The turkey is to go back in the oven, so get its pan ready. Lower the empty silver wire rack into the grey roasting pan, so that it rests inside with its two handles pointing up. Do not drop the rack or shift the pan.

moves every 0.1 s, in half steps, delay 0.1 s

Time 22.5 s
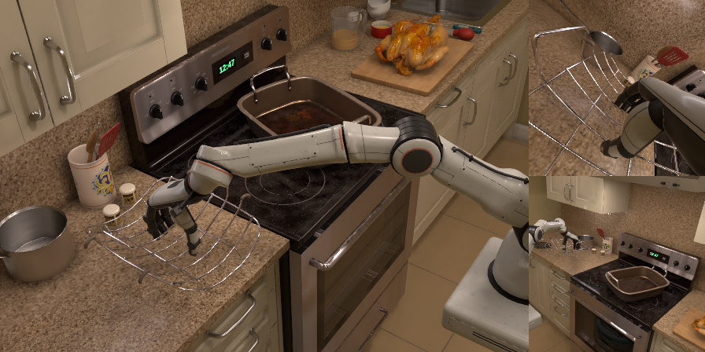C536 R431747533498600499419499558089t521509677i530620678m505619678r482618672l461617655e566676515

R558430541500504500500
R569434549499504497500
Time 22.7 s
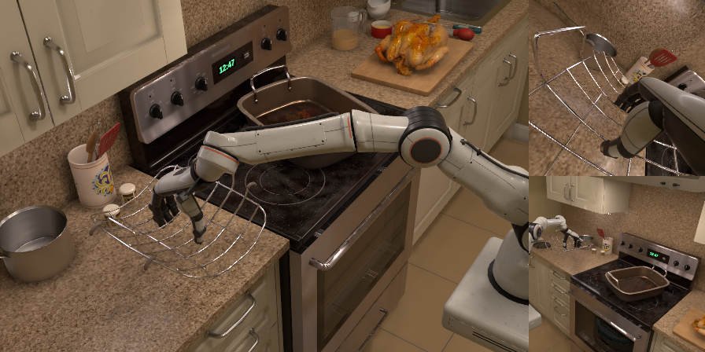C536 R438740538497600499420498560089t521509677i530620678m505619678r482618672l461617655e571669516

R576442559499506497500
R577452566500506500500
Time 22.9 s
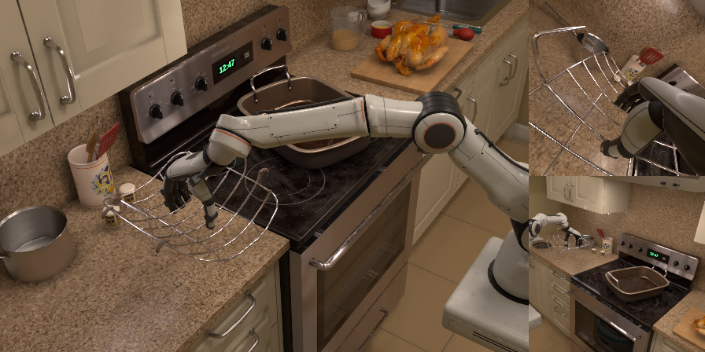C536 R446734545497600499421499562089t521509677i530620678m505619678r482618672l461617655e578663518

R578462574501506498500
R578466578499506497500
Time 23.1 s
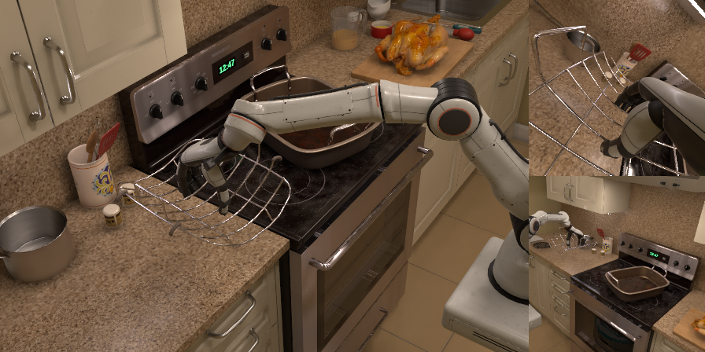C536 R454731553497600499423498563089t521509677i530620678m505619678r482618672l461617655e585657520

R573470582499506497500
R571476586
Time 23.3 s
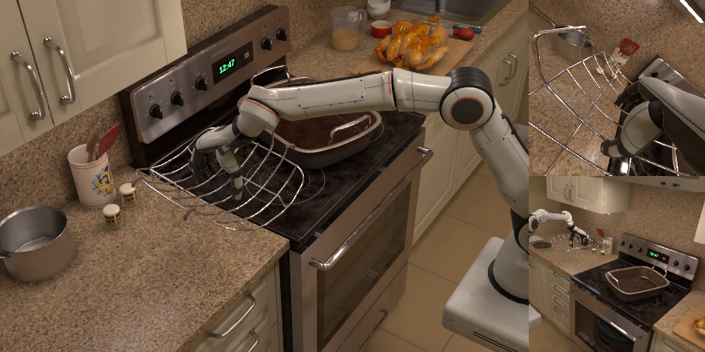C536 R460729560497600499424499565089t521509677i530620678m505619678r482618672l461617655e591653522

R567482586501504498500
R565486590501506498500
